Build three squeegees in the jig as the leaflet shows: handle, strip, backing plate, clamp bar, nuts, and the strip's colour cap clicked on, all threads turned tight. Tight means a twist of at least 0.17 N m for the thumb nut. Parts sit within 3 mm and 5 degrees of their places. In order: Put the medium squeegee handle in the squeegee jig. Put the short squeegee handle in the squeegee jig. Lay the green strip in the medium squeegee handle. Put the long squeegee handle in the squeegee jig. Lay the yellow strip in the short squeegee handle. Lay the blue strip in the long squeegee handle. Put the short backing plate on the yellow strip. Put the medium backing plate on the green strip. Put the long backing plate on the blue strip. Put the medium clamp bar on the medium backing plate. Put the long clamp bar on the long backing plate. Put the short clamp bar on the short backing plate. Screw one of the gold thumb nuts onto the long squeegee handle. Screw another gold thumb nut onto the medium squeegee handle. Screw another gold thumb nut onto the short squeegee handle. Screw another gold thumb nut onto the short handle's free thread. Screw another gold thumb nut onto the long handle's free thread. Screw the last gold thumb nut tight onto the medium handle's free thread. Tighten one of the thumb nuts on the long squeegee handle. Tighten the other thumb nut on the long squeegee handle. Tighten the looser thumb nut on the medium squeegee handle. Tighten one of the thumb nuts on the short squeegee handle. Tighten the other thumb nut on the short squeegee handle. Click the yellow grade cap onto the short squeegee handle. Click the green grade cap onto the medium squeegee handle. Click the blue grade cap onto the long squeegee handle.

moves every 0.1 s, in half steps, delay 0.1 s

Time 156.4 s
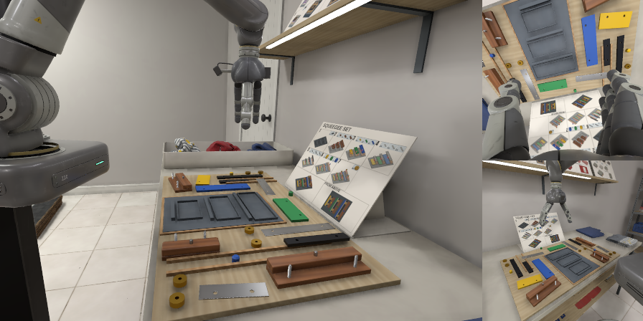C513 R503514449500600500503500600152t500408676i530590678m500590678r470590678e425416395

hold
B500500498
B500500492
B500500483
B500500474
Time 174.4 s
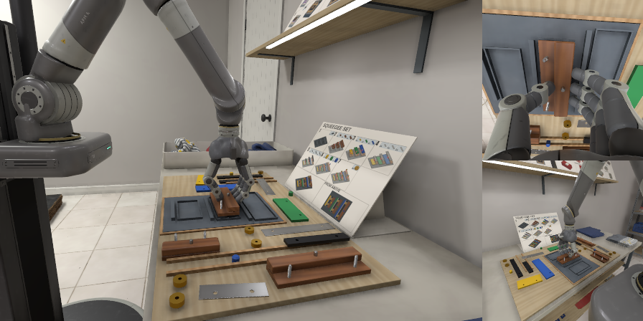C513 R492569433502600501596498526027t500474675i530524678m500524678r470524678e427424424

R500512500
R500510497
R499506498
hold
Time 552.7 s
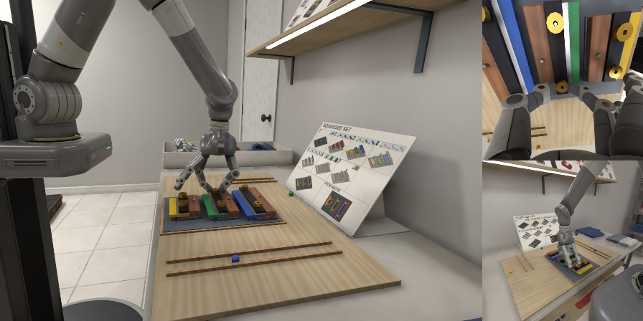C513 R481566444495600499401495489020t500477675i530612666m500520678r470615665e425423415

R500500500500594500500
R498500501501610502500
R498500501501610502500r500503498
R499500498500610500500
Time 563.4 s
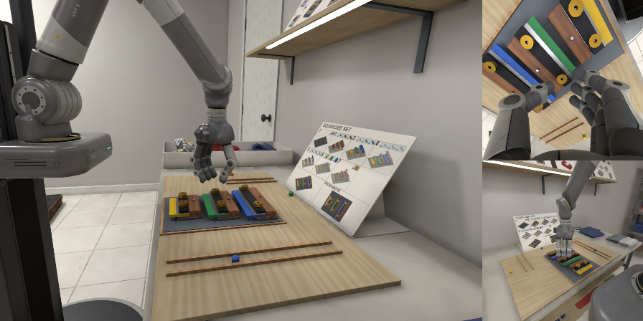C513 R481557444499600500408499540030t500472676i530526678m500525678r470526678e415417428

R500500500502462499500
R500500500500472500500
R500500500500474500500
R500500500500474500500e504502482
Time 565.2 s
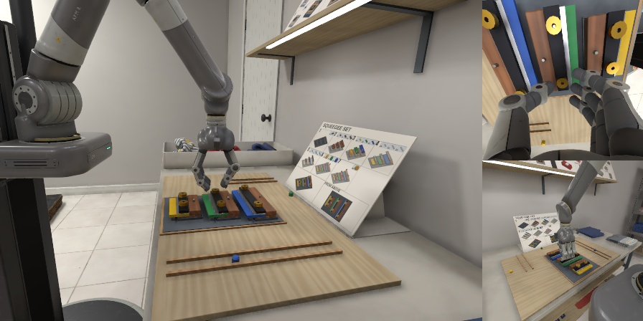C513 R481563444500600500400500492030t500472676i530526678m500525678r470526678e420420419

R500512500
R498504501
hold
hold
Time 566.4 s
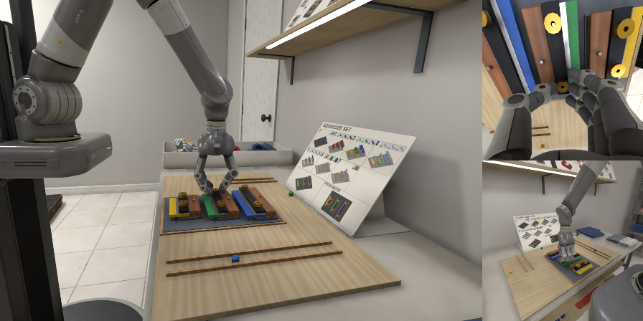C513 R481566444500600500400500492021t500477676i530517678m500521678r470517678e423422418

Ri500495500r500495500
Ri500495500r500495500
Ri500495500r500495500
Ri500495500r500495500
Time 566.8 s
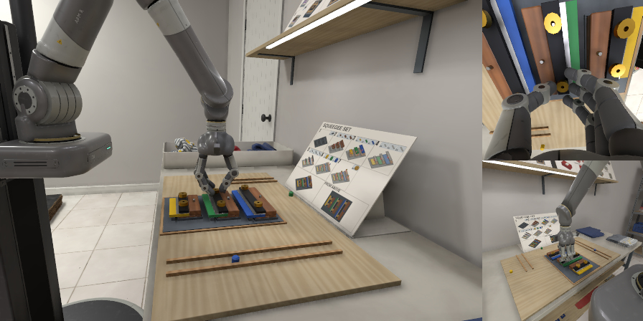C513 R481566444500600500400500492022t500476676i530511678m500521678r470511678e423422418

Rt500504499i500500499m500499500r500500499
Rt500507498i500500499m500497499r500499499
Rt500508497i500499499m500496499r500499499
R500500500
Rt500507498i500498499m500494499r500498499
hold
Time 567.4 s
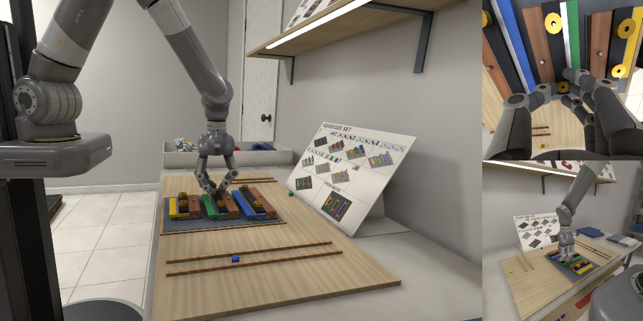C513 R481566444500600500400500492019t500479675i530508677m500521678r470508677e423422418

Rm500494498
R500500500500508500500i500499500
R500500500500546500500
R500500500500586500500
R498500501500606500500m500493498r500499500
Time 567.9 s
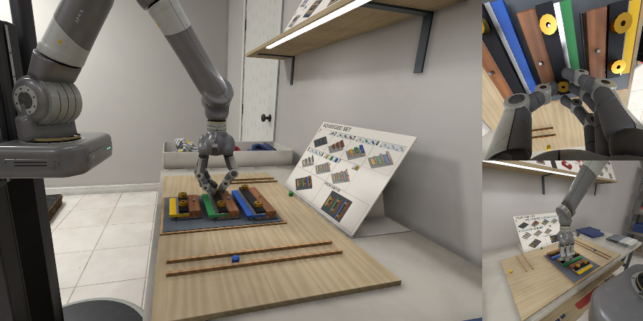C513 R481566444500600500400500507018t500480675i530506677m500521678r470507677e423422419

R498500501500608500500
R498500501500610500500
R498500501501610502500
R500500500501608502500
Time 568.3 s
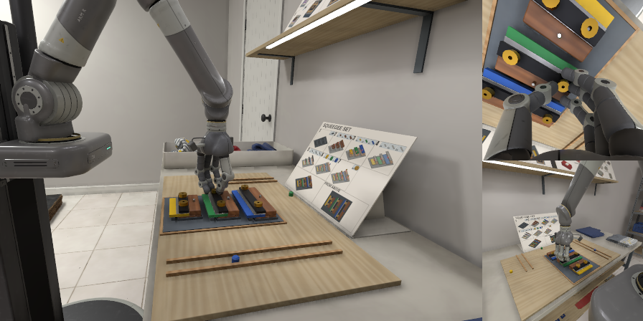C513 R481566444500600500438500578018t500480676i530506677m500521678r470506677e421421425

R501500502498608501500
R500500503498608501500
R501500502500608500500
R501500502500608500500
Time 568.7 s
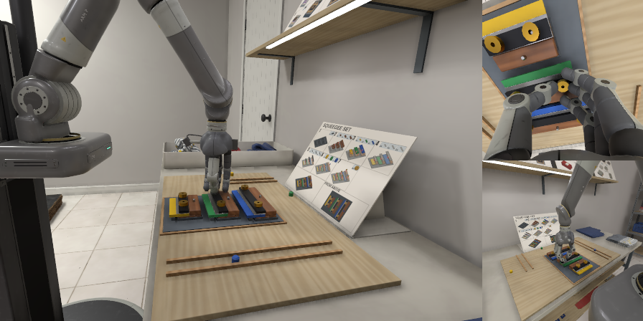C513 R481566444499600500517500599018t500479676i530506677m500521678r470506677e421420431

R501500502500610500500
R501500502500608500500e495500534
R501500502500608500500
R501500502500608500500
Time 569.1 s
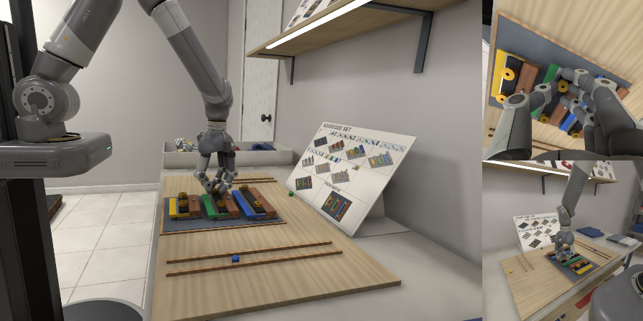C513 R481566444499600500585501553018t500479676i530506677m500521678r470506677e420421438

R503500500500608500500
R503500500500608500500
R503500500500610500500
R503500500499608498500
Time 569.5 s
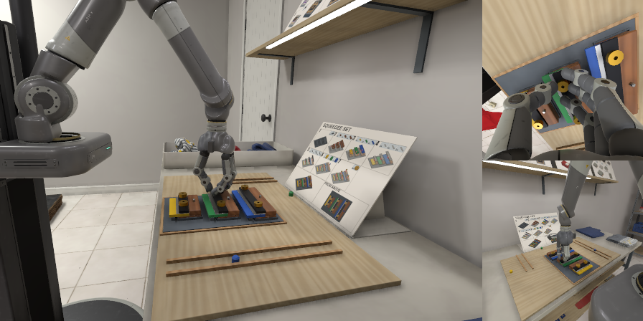C513 R481566444499600501596501472018t500479676i530506677m500521678r470506677e419421444

R502500499499608498500
R502500499500608500500e492510543
R502500499500608500500
R502500499500608500500
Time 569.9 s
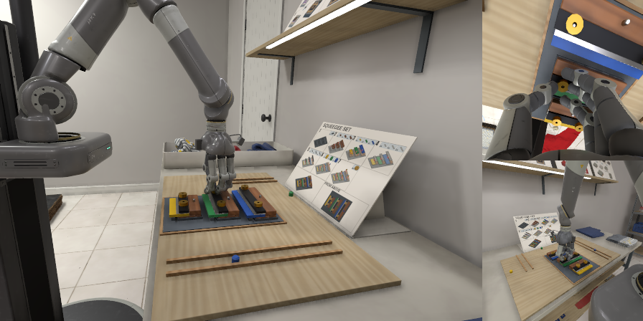C513 R481566444500600501543501410018t500479676i530506677m500521678r470506677e417423453

R502500499500608500500
R500502500498610501500m500493498
R500502500498610501500
R499502498500608500500
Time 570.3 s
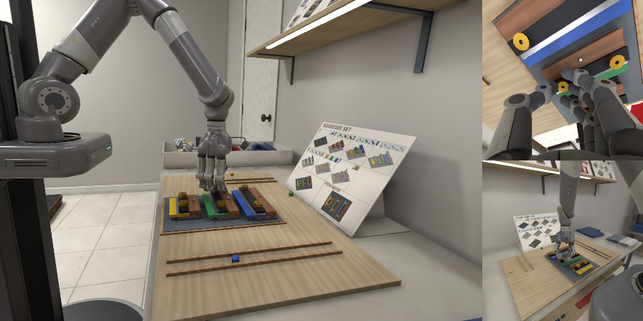C513 R481566444500600501462501408018t500480676i530506677m500521678r470506677e415426463

R499502498500608500500
R498504501498608501500t500504499m500493498
R500504503498600501500t500502500i500501501r500501501
R498504501500562500500
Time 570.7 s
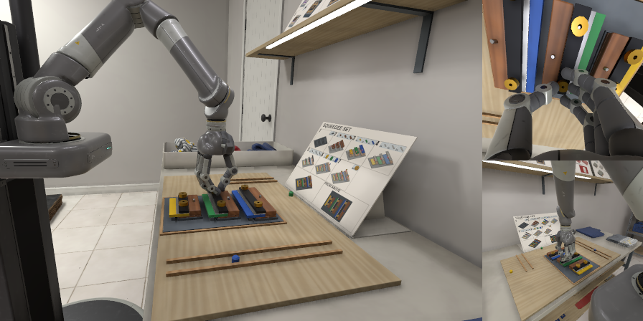C513 R481566444501600500406501467016t500481675i530506677m500520678r470506677e413432475

R498504501501522502500
hold
hold
R499504498500498500500t500502500m500495499
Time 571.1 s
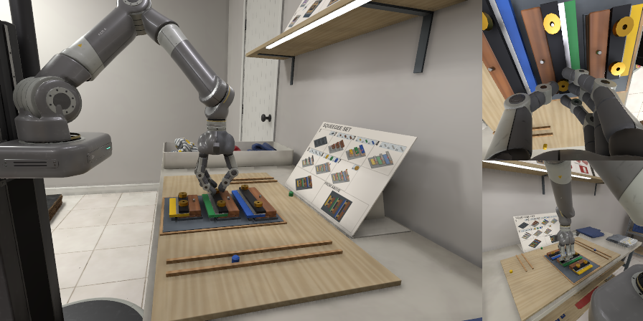C513 R481566444500600500400500495017t500480676i530507678m500521678r470507677e413435479

Rt500501500m500498500
Rt500499500i500501500m500501500r500501500
Rt500498500i500503500m500502500r500502500
Rt500496500i500504500m500503500r500504500
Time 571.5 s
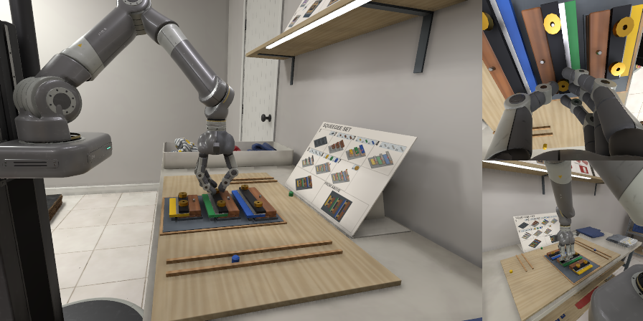C513 R481566444501600500400501494018t500480676i530507678m500522679r470507677e412435479

Rt500495500i500505500m500504500r500505500
Rt500491500i500514501m500507500r500515501
Rm500504500
Rt500498500m500500499
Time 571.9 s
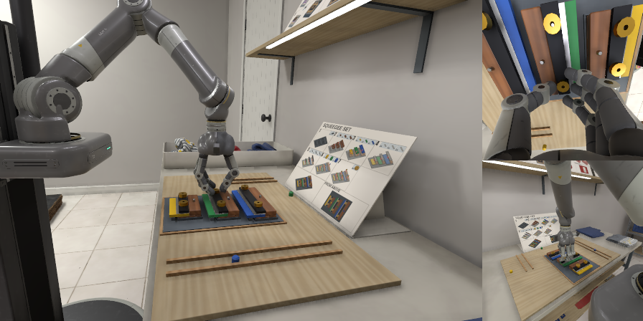C513 R481566444500600500400500494028t500475676i530514678m500526679r470513678e413435479

Rt500502500m500496500
Ri500502500m500496500
Rm500497500
hold
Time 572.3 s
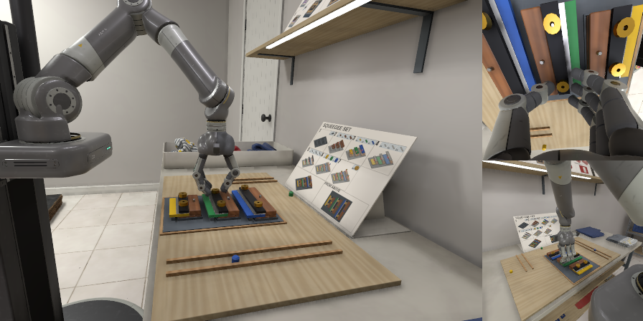C513 R481566444500600500400500494029t500473676i530523678m500525678r470523678e413435479

hold
Rt500505500i500494500m500494500r500494500
hold
Rt500505500i500494500m500494500r500494500
Rt500501500i500494499m500500499r500494499
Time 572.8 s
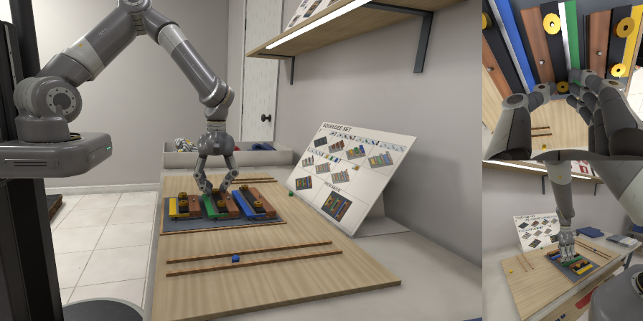C513 R481566444500600500400500494021t500477676i530519679m500522679r470519679e413435479

Ri500494500r500494500
Ri500494500r500494500
Ri500495500r500495500
Ri500494500r500494500
